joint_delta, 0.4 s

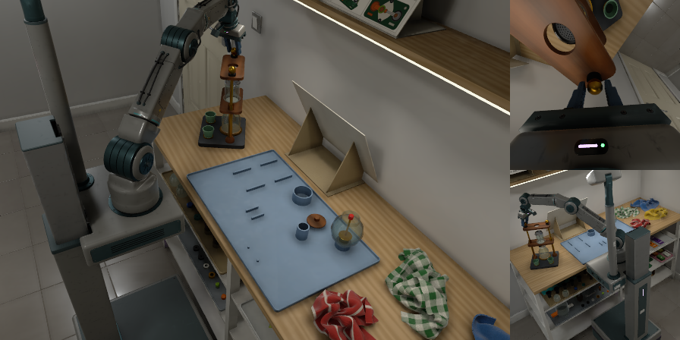R joints -36 46 4 44 -6 71 10, 637 440 356, 29 17 -94, -50 87 0, 36. Torso joints 602. Base. Camera -140 -964 1024, 43 65 -63, 86 -51 7

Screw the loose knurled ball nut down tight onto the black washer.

R534500584508431498025500 B500500500
